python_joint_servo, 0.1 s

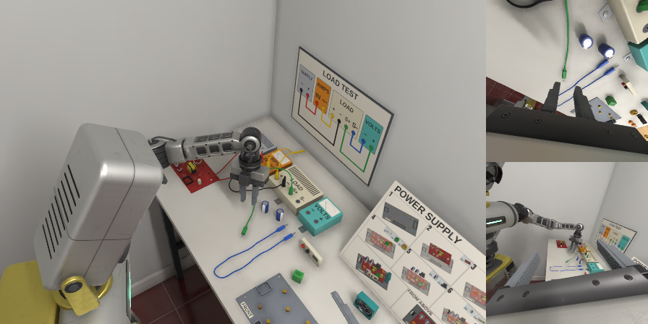R joints 51 36 -13 93 -49 87 -68, 424 -140 1270, -17 98 -7, 90 18 40, 110. L joints 41 59 -31 87 -98 103 69, 434 371 971, -7 -26 -96, 80 -60 10, 27. Torso joints 475. Base. Camera 253 -402 1961, 14 68 -72, 98 -20 0
right.servo_j([0.892, 0.632, -0.222, 1.631, -0.863, 1.524, -1.186])
right.gripper.move(0.110)
left.servo_j([0.723, 1.032, -0.545, 1.523, -1.707, 1.791, 1.207])
left.gripper.move(0.027)
torso.move(0.475)
base.move(0.000, 0.000, 0.000)

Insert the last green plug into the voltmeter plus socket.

right.servo_j([0.891, 0.632, -0.221, 1.632, -0.862, 1.524, -1.187])
left.servo_j([0.720, 0.966, -0.604, 1.341, -1.632, 1.799, 1.232])
